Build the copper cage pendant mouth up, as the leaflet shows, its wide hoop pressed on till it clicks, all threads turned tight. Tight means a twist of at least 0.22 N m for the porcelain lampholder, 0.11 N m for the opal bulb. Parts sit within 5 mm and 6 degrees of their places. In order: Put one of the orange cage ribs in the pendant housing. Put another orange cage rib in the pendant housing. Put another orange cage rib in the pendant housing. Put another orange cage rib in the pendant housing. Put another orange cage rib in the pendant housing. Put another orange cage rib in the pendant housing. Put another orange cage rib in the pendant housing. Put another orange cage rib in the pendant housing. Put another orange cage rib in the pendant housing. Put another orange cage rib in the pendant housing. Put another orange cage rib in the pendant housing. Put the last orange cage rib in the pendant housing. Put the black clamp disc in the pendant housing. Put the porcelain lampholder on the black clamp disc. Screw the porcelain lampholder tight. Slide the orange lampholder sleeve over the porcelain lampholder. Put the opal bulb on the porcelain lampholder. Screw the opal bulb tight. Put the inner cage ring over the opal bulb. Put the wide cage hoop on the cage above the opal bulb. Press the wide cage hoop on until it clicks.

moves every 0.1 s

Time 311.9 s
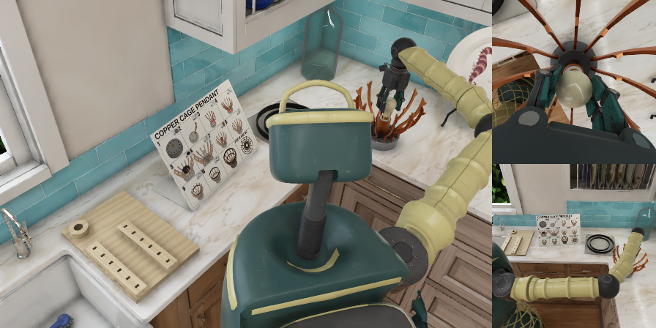C542 R642746609500600501599500513052e678691493

R499498500500552499500e498497501
R499498500500551499500
R499498500500551499500e498497501
R499498500500552499500
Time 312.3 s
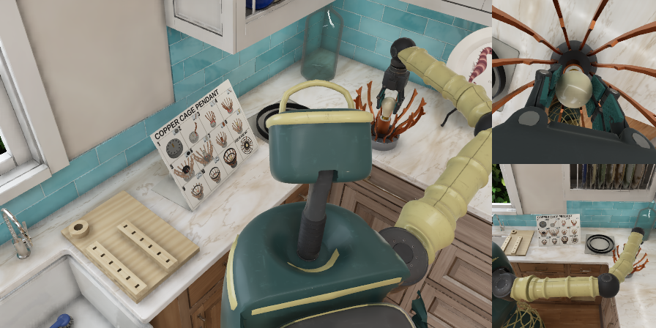C542 R642746609500600501580500440052e678690493

R499498500500552499500e498498501
R499498500500552499500
R499498500500551499500e498498501
R499497500500550499500
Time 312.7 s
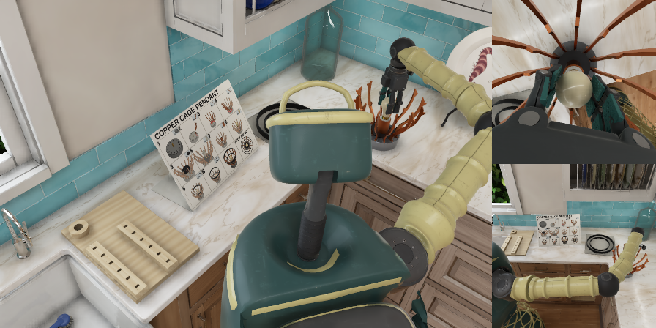C542 R642746609501600500515500401052e678689493

R500497500500541500500
R500497500500528500500
R499497500500515500500e499501502
hold
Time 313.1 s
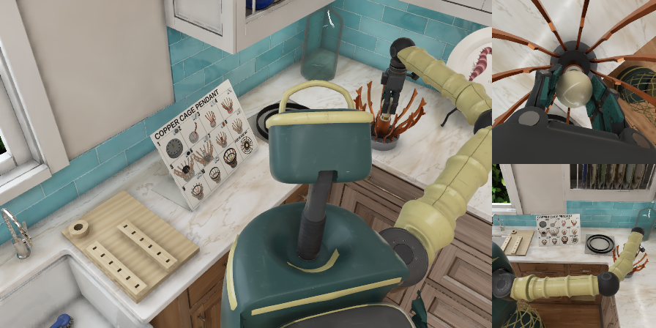C542 R642746609501600500479500402052e677688494

R499497500500501500500
hold
R499499499
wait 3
R499499499500500500510
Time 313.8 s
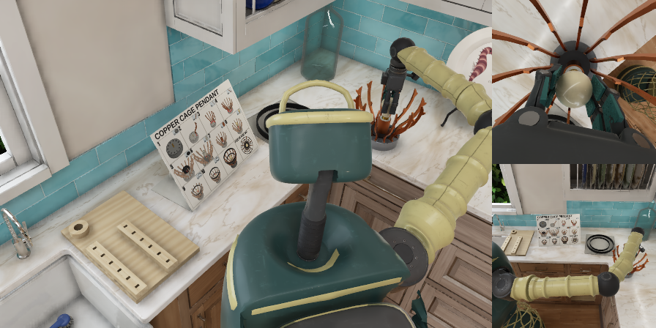C542 R642746609501600500478500402052e677689493

hold
hold
hold
R499499500
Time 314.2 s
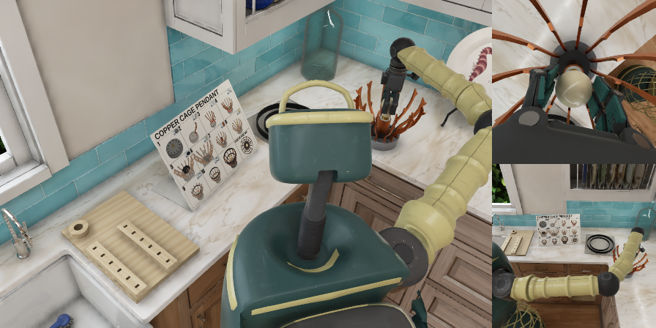C542 R642746608501600500478500402063e677689493

R499499500500493500500
R500498500500483500500
R500498500500470500500
R499498500500457500500e501504500
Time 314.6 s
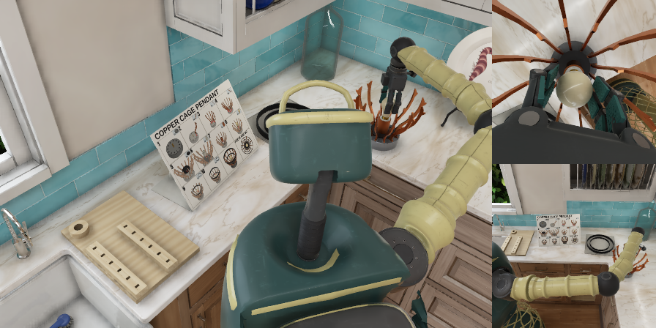C542 R642746609501600500512500401063e677688494

R499499499500450500500
R500500499500449500500
R499499500500449500500e501504500
R498498500500448500500
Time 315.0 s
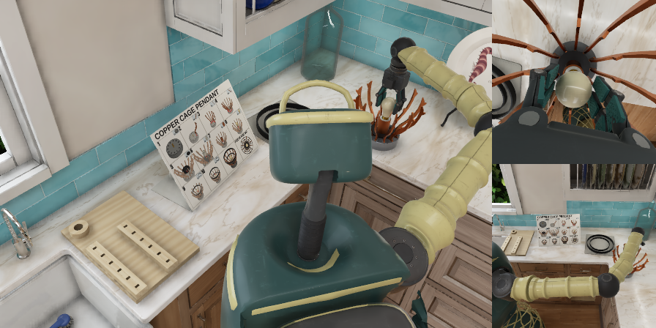C542 R642746609501600501578500437063e678690493

R499499499499448500500
R499499499499448500500e500502500
R499499499500448500500
R499500500500449500500e501504500
